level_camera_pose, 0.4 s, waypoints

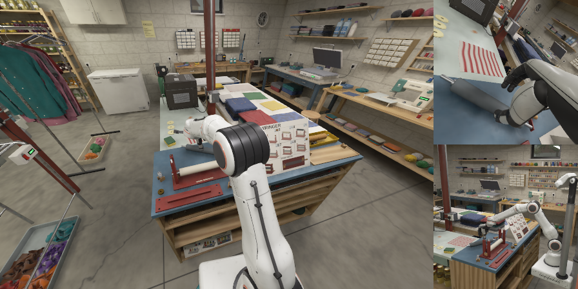R -83 592 762, 5 98 19, 25 -20 95, 64, tips 21 24 177, 33 109 178, 9 109 178, -14 57 94, -30 55 84. Base. Camera 676, 0 62 78, 100 0 0
R479648440505598519525480595064t500500500i500500500m500500500r500500500l500500500 B500500500

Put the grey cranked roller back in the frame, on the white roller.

R479660441505598521525478594064m500499500r500501499
